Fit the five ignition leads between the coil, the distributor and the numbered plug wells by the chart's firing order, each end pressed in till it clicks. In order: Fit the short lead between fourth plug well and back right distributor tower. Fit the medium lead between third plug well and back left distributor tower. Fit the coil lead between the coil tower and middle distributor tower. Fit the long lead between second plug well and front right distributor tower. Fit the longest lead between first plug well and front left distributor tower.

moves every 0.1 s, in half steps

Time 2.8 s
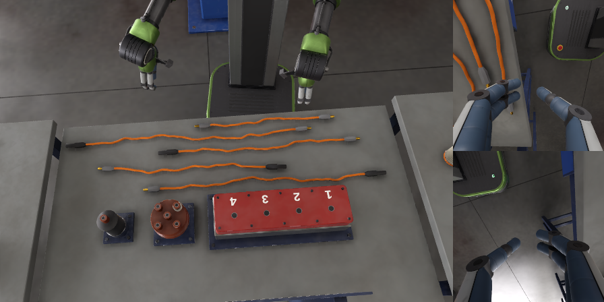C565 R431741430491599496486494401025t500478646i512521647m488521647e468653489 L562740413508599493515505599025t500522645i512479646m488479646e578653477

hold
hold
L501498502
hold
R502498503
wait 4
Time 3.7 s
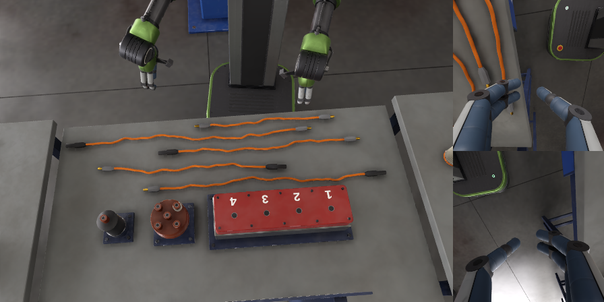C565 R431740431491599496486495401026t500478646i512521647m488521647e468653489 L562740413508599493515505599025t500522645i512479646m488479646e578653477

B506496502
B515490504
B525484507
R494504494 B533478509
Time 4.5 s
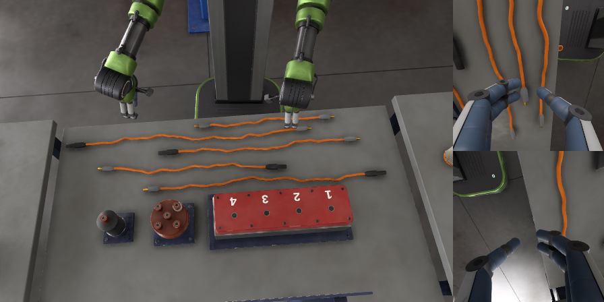C565 R416740399491599495492494401026t500478646i512521647m488521647e452653462 L548740388508599494509505599025t500522645i512479646m488479646e562653455

B557463516
B556464516
B553466515
B548469513
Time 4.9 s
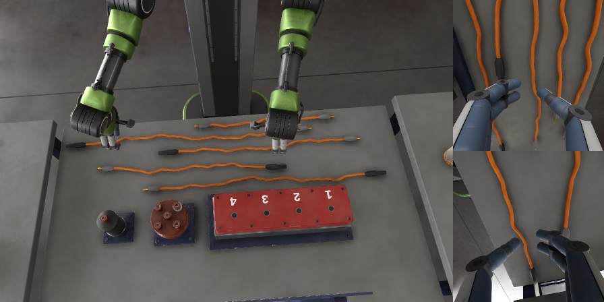C565 R404741371491600495496495400026t500478646i512521647m488521647e437653436 L537741366509599494505505600025t500522645i512479646m488479646e548653434

B542472512
B535477510
B526483508
B516489505
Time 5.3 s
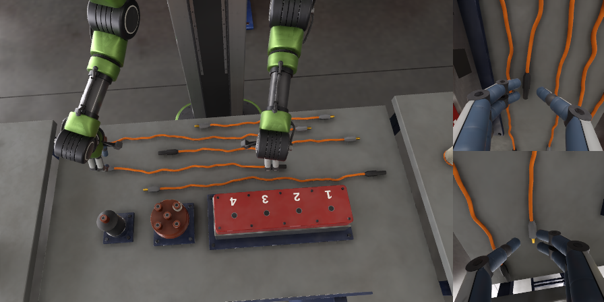C565 R399741356492600495499495400026t500478646i512521647m488521647e429653419 L531741355509599495502505600025t500522645i512479646m488479646e539653421

B507495502
hold
hold
hold
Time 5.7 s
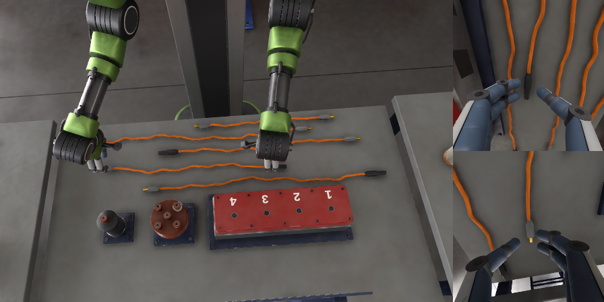C565 R398740355491599494499494400026t500478646i512521647m488521647e428653417 L531740354508599494502505600025t500522645i512479646m488479646e538653419

hold
hold
hold
hold
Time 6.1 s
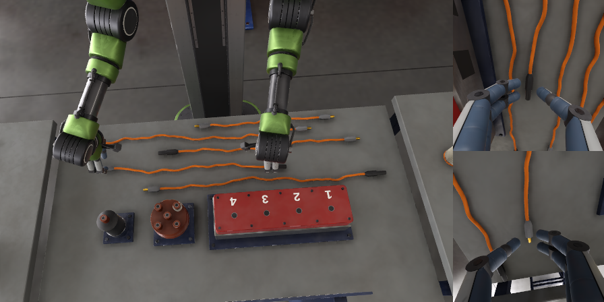C565 R398741354491599495499495400026t500478646i512521647m488521647e428653416 L531741353509599495502505600025t500522645i512479646m488479646e538653418

hold
hold
hold
hold
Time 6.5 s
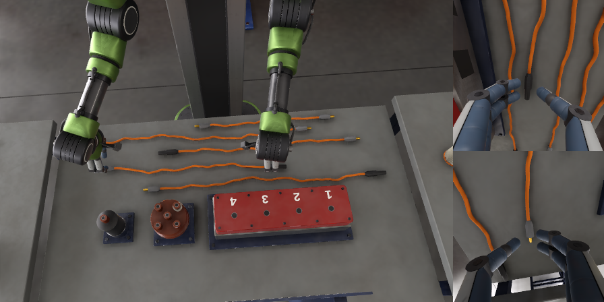C565 R398740354491599495499494400026t500478646i512521647m488521647e428653417 L531740354509599495502505600025t500522645i512479646m488479646e538653419

hold
R502516499 L502516499
R503532498 L503532501500498500500
R503546498500498500500 L504544500
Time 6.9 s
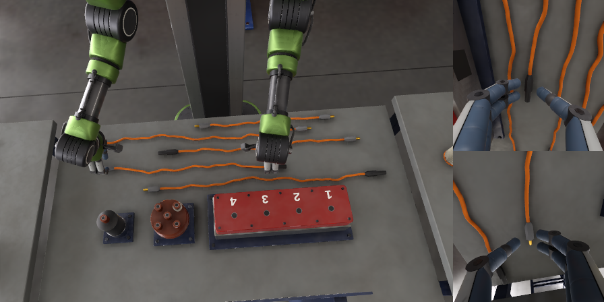C565 R398743354491599495499495400026t500478646i512521647m488521647e427653416 L531743353509599495501505600025t500522645i512479646m488479646e538653417

R504550495 L504548500
R502548496 L504548500500498500500
R502542499 L503542501
R500528500 L501530502
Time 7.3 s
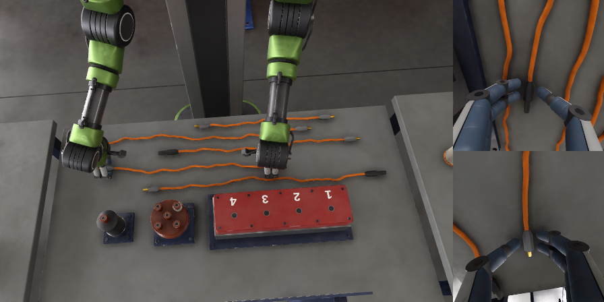C565 R399751353491599495500495400026t500478646i512521647m488521647e426653411 L532751353509599495501505600025t500522645i512479646m488479646e538652413

hold
hold
hold
Lt500501501
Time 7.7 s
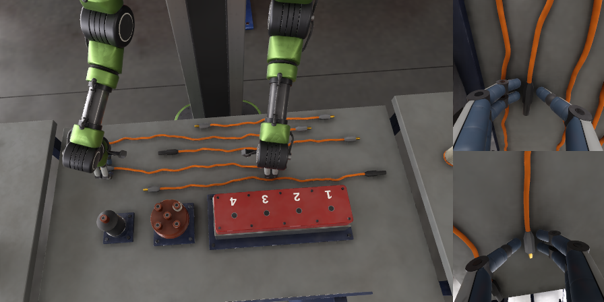C565 R399751353491599495500495400024t500479645i512521647m488521647e426653410 L532752353509600495500505600025t500521645i512479646m488479646e537652411

Rt500498501
Rt500506501i500492500m500492500 Lt500494501i500507500m500507500
R501504502t500501500i500497499m500497499 L501502502t500499500i500501500m500501500
R500502500t500511496i500490497m500490497 Lt500488496i500509497m500509497
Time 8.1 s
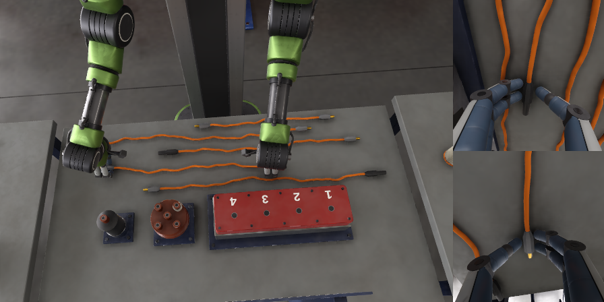C565 R399751354491600496500496400019t500481645i512517647m488517647e426653410 L532751353509600496500504600020t500520645i512483646m488483646e537652411

Rt500523490i500483493m500483493 Lt500477490i500517494m500517494
Rt500528486i500479491m500479491 Lt500472486i500522491m500522491
Rt500525487i500480491m500480491 Lt500477488
Rt500524488 Lt500477488i500520491m500522490
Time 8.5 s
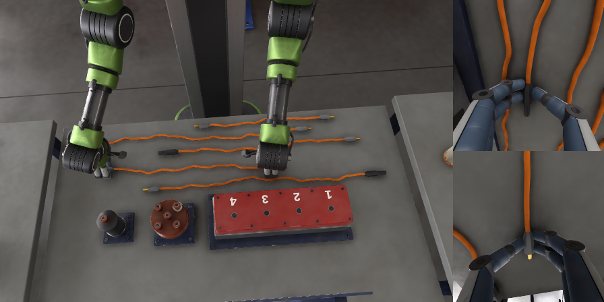C565 R399752353491599495500495400011t500486643i512514645m488514645e426653410 L532752353509600495500505600010t500513643i512486645m488485645e537652412

Rt500523488i500479491m500480491
hold
R501500502
R501496502 L500496500498500501500
R504482502496506493500 L500482500494494506500
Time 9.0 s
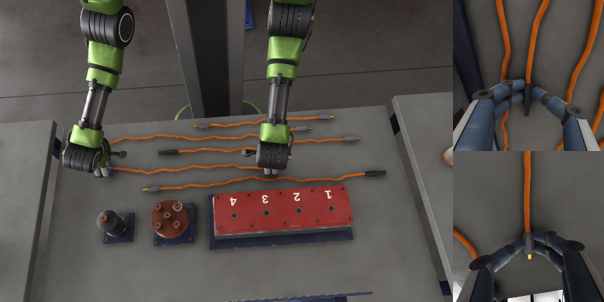C565 R399752353491599495500495400011t500486643i512514645m488514645e426653410 L532752353509599495500505600010t500513643i512486645m488486645e538652412

R504464502490512488500 L501462502489486512500
R507442503483520480500 L502440503484478520500
R508428502478524476500 L502426503478474526500
R511418498476526473500 L501418502476470529500
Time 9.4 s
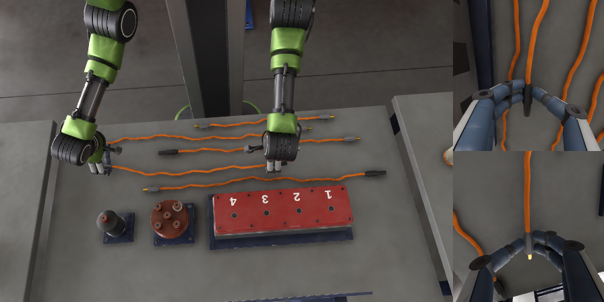C565 R400745353499599488490488401011t500486643i512514645m488514645e427653417 L531744353501599488490512599010t500513643i512486645m488486645e539653421

R510418494474528471500 L501418497476468529500
R510420486473528470500 L501418490476468529500
R513424480473528470500 L502422485474468531500
R515428471473528470500 L500426478474468531500
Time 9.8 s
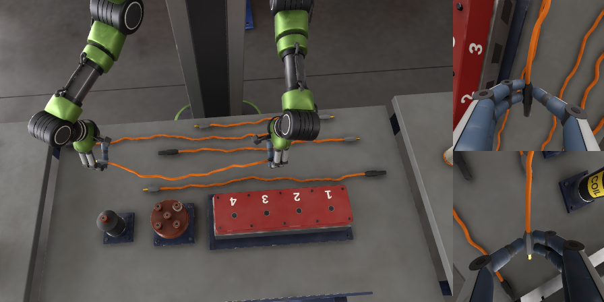C565 R402732351512595473472477407011t500486643i512514645m488514645e430654423 L531731351488596474470522593010t500513643i512486645m488486645e540654433

R516432466473528470500 L498432475474468531500
R522440460475528468500 L492440469473468529500
R528446454475526468500 L486448464473470529500
R536456449475526468500 L481456460473470532500
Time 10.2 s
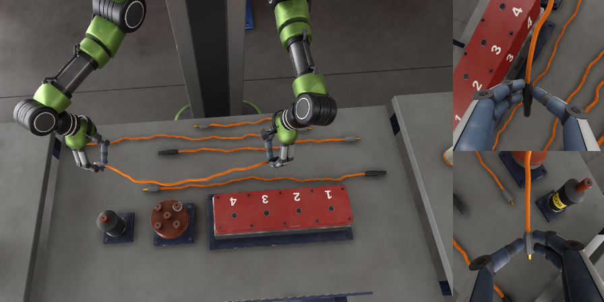C565 R405722344522588457454471416011t500486643i512514645m488514645e431654425 L530721346479588458450528582010t500513643i512486645m488486645e539653439

R540462444475526468500 L475462454473470532500
R548468441475526468500 L472466452473470532500
R551472439474526467500 L466468451472470530500
R556476438474526467500 L462470448472470530500t500478489
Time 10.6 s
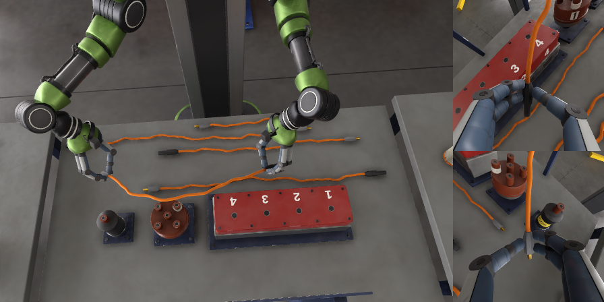C565 R413716334529577443438470428011t500486643i512514645m488514645e431654425 L526715337474577441433529568010t500513643i512486645m488486645e538653442

R558476439474526467500 L458472449470472531500
R561480440474524467500 L456474450468472532500
R564482440471524466500 L454478451468474532500
R563486443471522466500 L454482451467474530500
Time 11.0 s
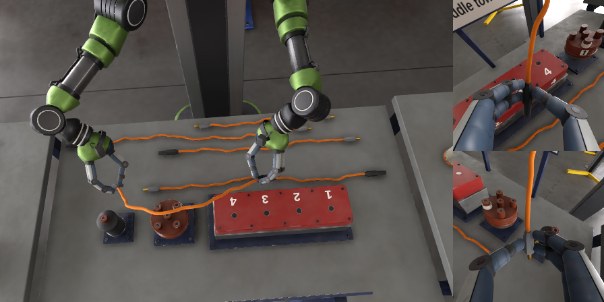C565 R422712323533562429423474442011t500486643i512514645m488514645e432654426 L519711328472561426419526552010t500513643i512487645m488486645e538652444

R564488445470522467500 L453488452467476530500
R564490447470522467500 L454492454464476530500
R565494449468522468500 L454494454464476530500
R562496453468522468500 L455496455463476528500
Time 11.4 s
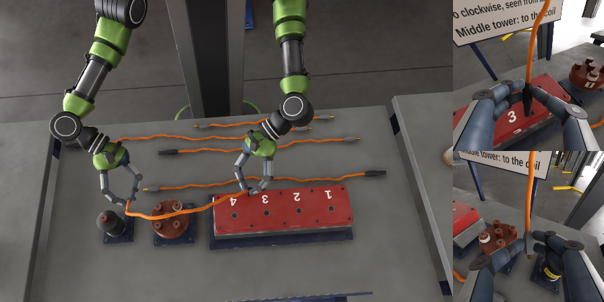C565 R433710314533543416413480455011t500486643i512514645m488514645e432654427 L511708319475541413409520536010t500513643i512487645m488486645e540653443

R564498455466522469500 L456498457463478528500
R563504457466520469500 L458504460464478525500
R561510458469520470500 L462508463467478523500
R554514466473518472500t500522489i500478490 L469512470474480519500
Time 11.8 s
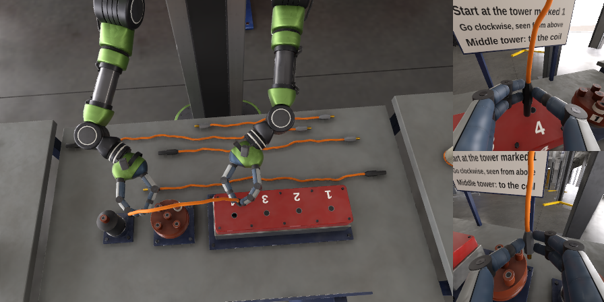C565 R443710306529522407406490469011t500486643i512514645m488514645e430654425 L504708312482520404403511521010t500513643i512487645m488486645e541653437

R542516473477516479500 L476512477479482516500
R528512484 L485510488
hold
hold
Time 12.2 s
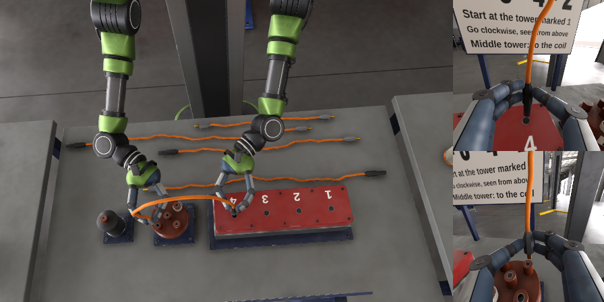C565 R448711302524510403403496476011t500486643i512514645m488514645e429654420 L501710309488511401401507512010t500513643i512487645m488486645e540654431

Li500521490
hold
hold
hold
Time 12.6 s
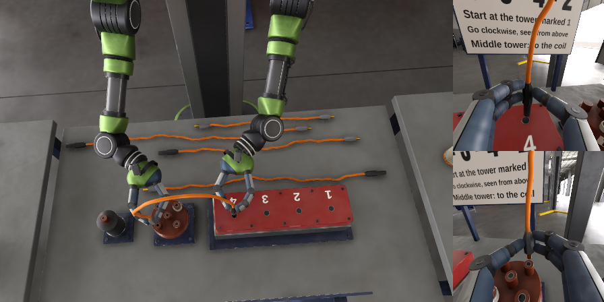C565 R448712302523510403403496476011t500486643i512514645m488514645e429654420 L501710309489510401401506512010t500513643i512487645m488486645e540654431

Lt500479490m500522489
hold
hold
hold
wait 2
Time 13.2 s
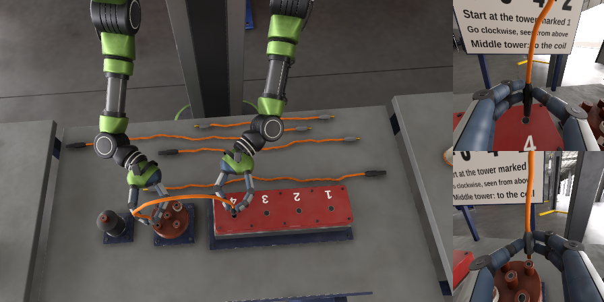C565 R448712302523510403403496476011t500486643i512514645m488514645e429654420 L501710309489510401401506512010t500513643i512487645m488486645e540654431

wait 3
R504504502499500498500 L502504503497498499500
R505510504 L505510504
R505516504 L505518504
R504520502 L504522502
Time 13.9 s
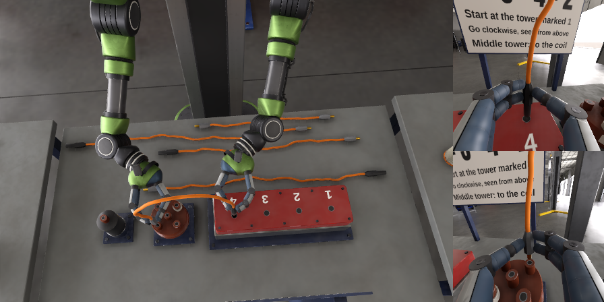C565 R449713302523509403403497476011t500486643i512514645m488514645e429654419 L502711309489509401401507511010t500513643i512487645m488486645e540654430

R502520499 L502522499
R502520496 L500522496
R501518497 L498518497
R502514499 L499514498
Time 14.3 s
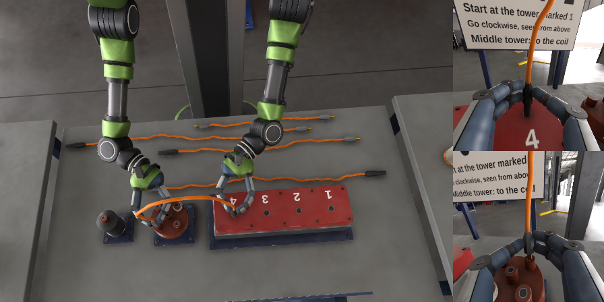C565 R449716302524509403403497476011t500486643i512514645m488514645e429653415 L502715309489509401401507511010t500513643i512487645m488486645e539654427

R500508500
hold
hold
Rt500522490i500478489m500479491
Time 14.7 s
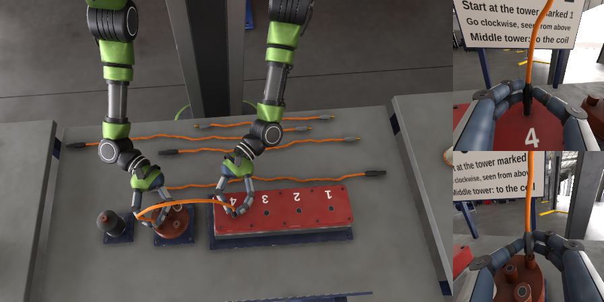C565 R449717301524509403403497476011t500486643i512514645m488514645e428653414 L502716308489509401401507511010t500513643i512487645m488486645e539654426

L501500502
hold
R501502502 L499504503
R501504502 L501512502
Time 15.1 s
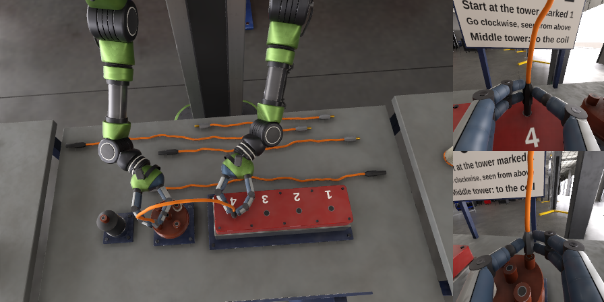C565 R449718301524509403403497476011t500486643i512514645m488513645e428653414 L502716308489509401401507511010t500513643i512487645m488486645e539654426

R501508502 L501522502
R501510502 L500528500
R501514502 L500530500
R501518502 L501530502
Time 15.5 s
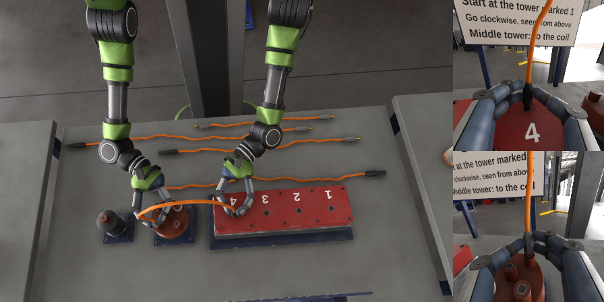C565 R449718302523509403403497476011t500486643i512514645m488513645e428653413 L502719308489509401401507511010t500513643i512487645m488486645e538653422

R501520502 L501526502
R501522502 L501528502t500476487i500519491m500520491
R501526502 L501532502
R501528502 L500534500
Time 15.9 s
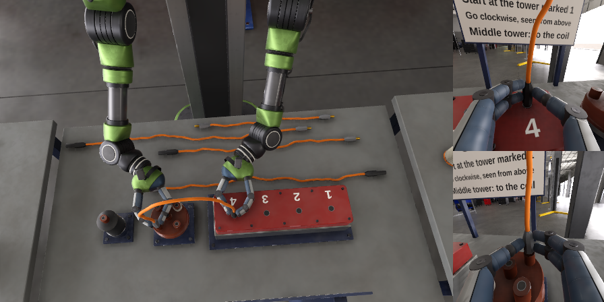C565 R449720302524508403403496476011t500486643i512514645m488513645e428652409 L502721309489508401401507511010t500513643i512487645m488486645e538653419

R503528501t500524487i500480491m500481491 L502528499
hold
R501518502 L501514502
R501508502 L500506500
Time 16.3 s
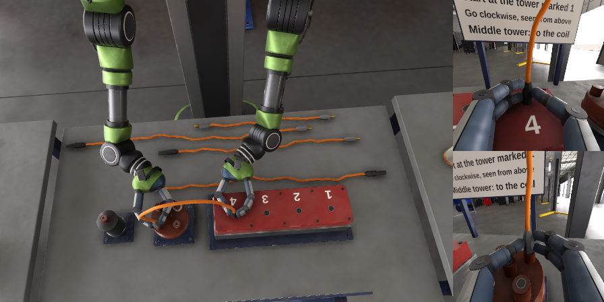C565 R449721302523507403403496476011t500486643i512514645m488514645e427652407 L502722309489507401401507511010t500513642i512486645m488485645e537653416

R501502502 L500500500
R501498502 L500496500
R501496502 L500494500
L500494500
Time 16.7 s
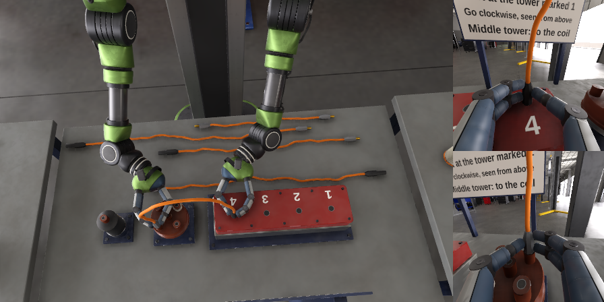C565 R449721302523509403403496476011t500486643i512514645m488514645e428653411 L502722309489509401401507511010t500513642i512486645m488485645e538653420

hold
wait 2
L499498503
hold
hold
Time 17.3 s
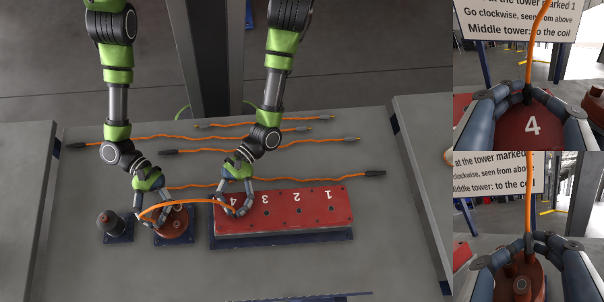C565 R449720302523509403403497476011t500486643i512514645m488514645e428653412 L502722309489509401401507511010t500513642i512486645m488485645e538653420

hold
Rt500521490i500483493m500483493 Lt500480490i500517493m500518493
Rt500509496i500493497m500493497 L501496502t500492497i500507498m500508498
Rt500499500i500501500m500501500 Lt500501500i500499500m500499500
Rt500498500i500502500m500502500 Lt500502500i500498500m500498500
Rt500497500i500502500m500502500 L500496500t500502500i500498500m500498500
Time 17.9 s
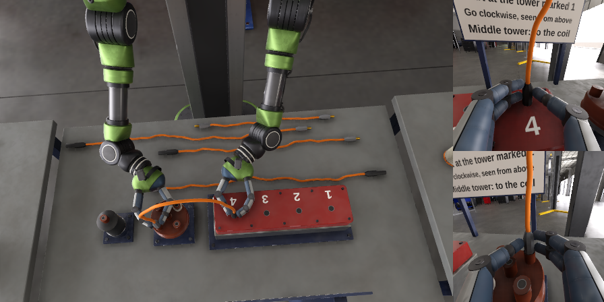C565 R449720302523509403403497476015t500484643i512516646m488516646e428653412 L502722309489509401401507511014t500515643i512485646m488483646e538653420

hold
Ri500501500m500501500 Li500499500
Ri500502500m500502500
Rt500498501i500503500m500503500
Rt500497502i500503501
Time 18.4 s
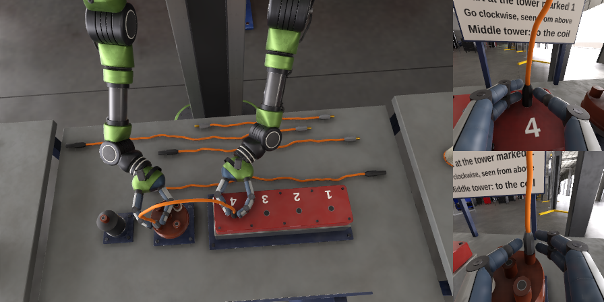C565 R449720302524509403403497476020t500481644i512519646m488519646e428653411 L502722308489509401401507511016t500516643i512483646m488482646e538653420

R500498504t500497502m500502501 L500498504
R499490513503494505500m500502501 L505490516502504496500
R497480525508488512500t500499500 L510480531506512491500
R495472541513482520500t500499500 L524470549514518484500
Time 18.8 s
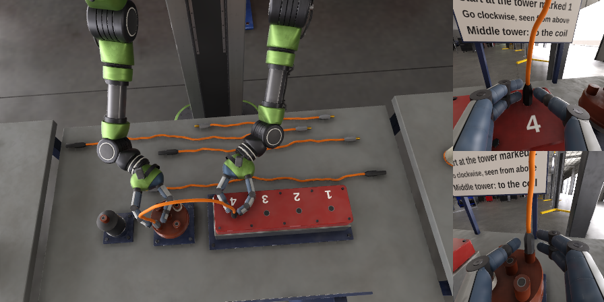C565 R449719303527512404404494472025t500479645i512521647m488521647e428653414 L502720311486511402402509515016t500516643i512483646m488482646e539653424

R496466553517476527500 L538468563518522479500t500503501i500498500m500498500
R496468560520474532500 L554472570520524473500t500504502i500497501m500497500
R495476563523474535500 L569482570523524469500t500505502i500497501
R498486563523474535500 L580494565526524467500
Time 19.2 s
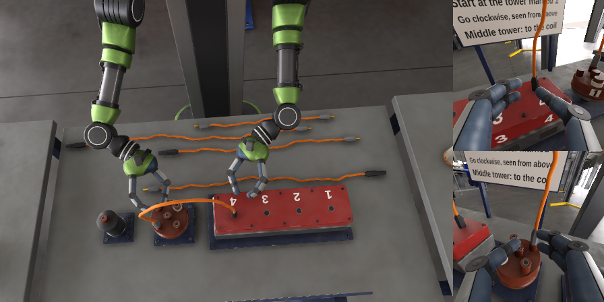C565 R449715313537528411411482458025t500478645i512521647m488521647e431654427 L510716322476525406407520530023t500520645i512481646m488480646e540653440

R497494562524474534500 L588502563528522466500
R499502562524474534500 L594508561529522467500i500499500
R501510561525474536500 L595514563529522467500t500501500i500499500
R503516560524474537500 L596518562529524467500
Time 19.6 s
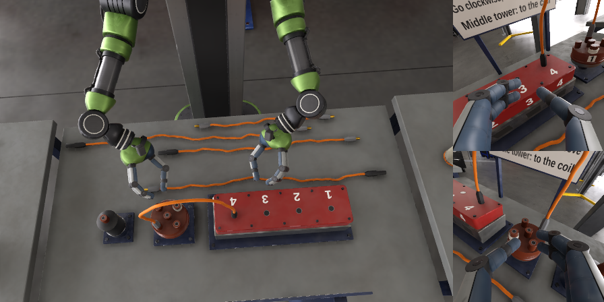C565 R449716323541547422423472442025t500478645i512521647m488521647e433653434 L525718332470544415416530545025t500522645i512480646m488480646e536652447

R502522558523472535500 L595522560531524466500
R503528557523472535500 L599526558531524466500
R504530554524474534500 L598528556532524468500
R506534553525474536500 L597528555532524468500
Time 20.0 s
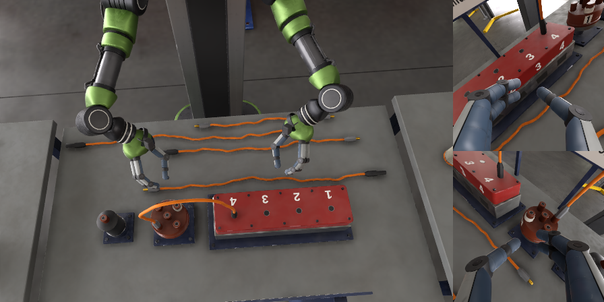C565 R449721332541564435439467428025t500478645i512521647m488521647e433653436 L540722342469562428429536561026t500522645i512479646m488480646e533652444

R506534553525474536500 L597528555532524468500
R506534553525474536500 L596528553531524466500
R504534554523474535500 L595528556532526468500
R504534554523474535500 L595526556532526468500
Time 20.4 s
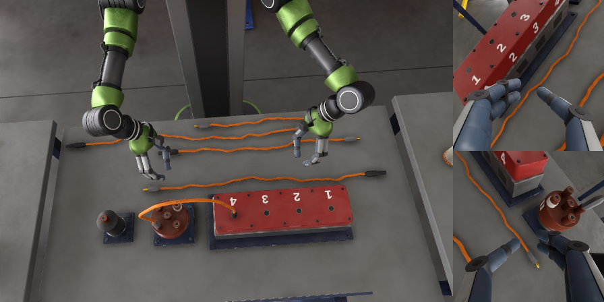C565 R450727341535579450457466416025t500478645i512521647m488521647e431653437 L556727351473578444445535575026t500522645i512479646m488480646e534653439

R504534554524472534500 L595526556532526468500
R506534553525472536500 L595524556532524468500
R506534553525474536500 L595526556532524468500
R506534553524474537500 L594524554532526468500
